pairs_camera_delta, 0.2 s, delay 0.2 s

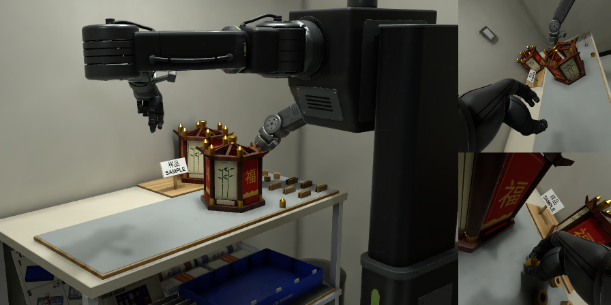R 58 87 1750, 1 98 22, -99 -3 15, 13, tips 12 29 104, 17 55 106, 3 55 105, -8 34 55, -18 33 50. L -182 -65 1311, 1 98 22, -9 22 -97, 34, tips 13 -16 104, 20 -63 106, 5 -63 105, -8 -34 56, -18 -33 50. Base. Camera 507, 0 -98 -22

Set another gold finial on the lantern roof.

R: position x=+5 y=-80 z=-44 rotation rx=+0.1 ry=-11.8 rz=-2.7 grip=-13 thumb thumb_x=-1 thumb_y=+5 thumb_z=-1 index index_x=+0 index_y=-2 index_z=+0 middle middle_x=+0 middle_y=+0 middle_z=+0 ring ring_x=-1 ring_y=+0 ring_z=+0 little little_x=+1 little_y=+0 little_z=+0 | L: position x=+0 y=+0 z=+0 grip=-1 thumb thumb_x=+0 thumb_y=+0 thumb_z=+0 index index_x=-1 index_y=+0 index_z=+0 middle middle_x=+0 middle_y=+0 middle_z=+0 ring ring_x=+0 ring_y=-1 ring_z=+0 little little_x=+0 little_y=+0 little_z=+0 | base forward=+0 left=+0 turn_left=+0.0
